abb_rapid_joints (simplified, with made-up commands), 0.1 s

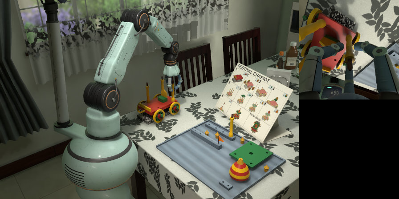R joints 1 33 94 0 44 105, 533 -9 164, 4 -1 -100, -27 -96 0, 25, tips 0 -21 147, 18 10 147, -18 10 147. Torso joints 286. Base. Camera -853 -871 961, 71 53 -47, 57 -82 -6
MoveAbsJ [0.8,32.8,93.6,-0.3,44.2,104.9], v10, fine, tool0;
g_MoveTo 25.5;
Set_thumb [0.0,-21.1,146.6];
Set_index [17.9,9.9,146.5];
Set_middle [-17.9,10.2,146.9];
Set_torso [286.3];
Set_base [0.0,0.0,0.0];

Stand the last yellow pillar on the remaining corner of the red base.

g_MoveTo 28.3;
Set_thumb [0.0,-22.7,146.6];
Set_index [18.9,11.5,146.5];
Set_middle [-18.9,11.2,146.9];
